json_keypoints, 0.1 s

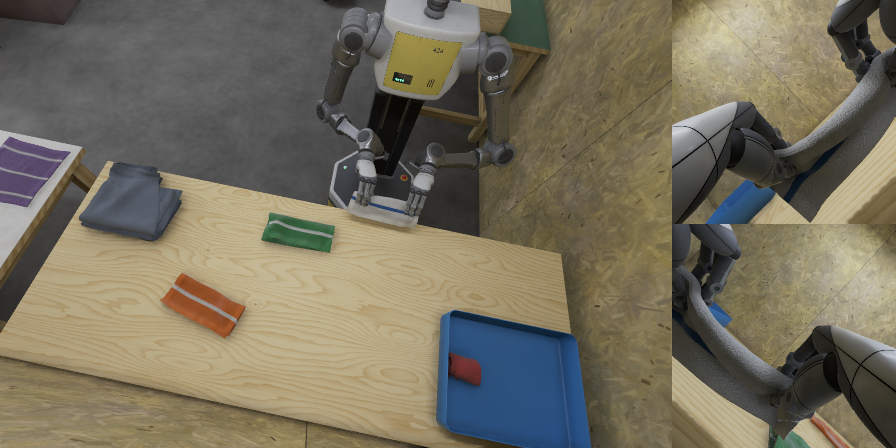R 536 -101 132, 69 -3 -73, 72 15 67, 6, tips 16 34 135, 26 56 136, 7 57 137, -12 54 132. L 546 72 133, 68 -4 -73, -70 25 -67, 0, tips 17 -40 135, 26 -56 136, 8 -57 137, -11 -52 131. Base. Camera 1130 -193 1150, -43 0 -90, -16 98 8
{"right": {"points": [453.4, -96.9, 219.1, 526.3, -102.9, 123.1, 545.2, -98.9, 140.7], "thumb": [15.8, 34.1, 135.1], "index": [25.6, 55.7, 136.1], "middle": [6.5, 57.4, 137.1], "ring": [-11.6, 53.5, 132.1]}, "left": {"points": [463.8, 76.8, 220.4, 538.7, 74.2, 126.1, 552.8, 69.2, 139.7], "thumb": [16.7, -40.1, 135.0], "index": [25.5, -56.5, 136.3], "middle": [7.5, -56.6, 137.5], "ring": [-11.3, -51.7, 131.2]}, "base": [0.0, 0.0, 0.000]}

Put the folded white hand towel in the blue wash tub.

{"right": {"points": [472.7, -93.1, 248.9, 544.0, -100.6, 152.1, 559.0, -97.7, 165.0], "thumb": [22.9, 83.5, 108.8], "index": [18.1, 28.0, 121.2], "middle": [5.2, 38.7, 127.0], "ring": [-11.5, 50.9, 131.0]}, "left": {"points": [485.9, 79.4, 249.8, 557.6, 76.5, 153.1, 571.9, 71.1, 165.9], "thumb": [23.7, -86.9, 108.0], "index": [18.1, -27.9, 121.2], "middle": [4.9, -37.9, 127.1], "ring": [-11.3, -51.5, 131.7]}, "base": [0.2, 0.0, 0.000]}
